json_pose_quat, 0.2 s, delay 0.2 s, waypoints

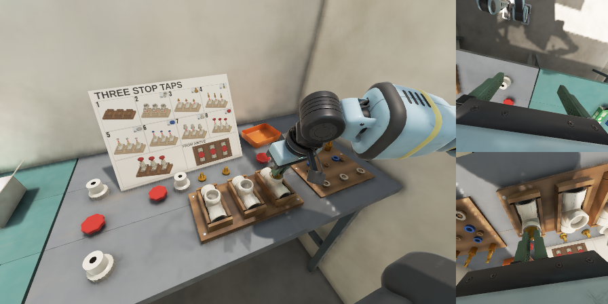R 500 -296 896, 34 1 -94, -1 100 1, 10. L 349 260 995, 0 0 -100, 0 100 0, 110. Base. Camera 217 -32 1247, 73 -29 -62, -37 -93 0
{"right": {"position": [0.500, -0.296, 0.896], "rotation": [0.171, -0.005, 0.985, 0.005], "gripper": 0.010}, "left": {"position": [0.349, 0.260, 0.995], "rotation": [0.000, 0.000, 1.000, 0.000], "gripper": 0.110}, "base": [0.000, 0.000, 0.000]}

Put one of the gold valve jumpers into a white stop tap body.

{"right": {"position": [0.500, -0.296, 0.892], "rotation": [0.176, -0.005, 0.984, 0.003], "gripper": 0.000}}
